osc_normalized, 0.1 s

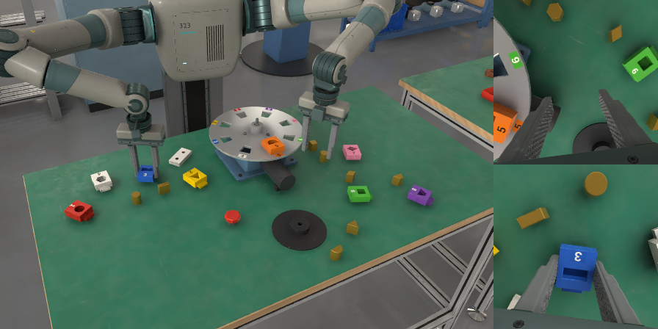R 438 -256 847, -1 0 -100, -34 -94 0, 48. L 610 224 961, -1 0 -100, 72 69 0, 66. Base. Camera 1550 -297 1717, -75 25 -61, 29 96 2

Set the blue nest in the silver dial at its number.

[0.002, 0.028, 0.111, 0.001, 0.000, -0.028, 0.41, 0.073, 0.093, -0.052, -0.001, 0.002, -0.224, -0.03, 0.000, 0.000, 0.000]
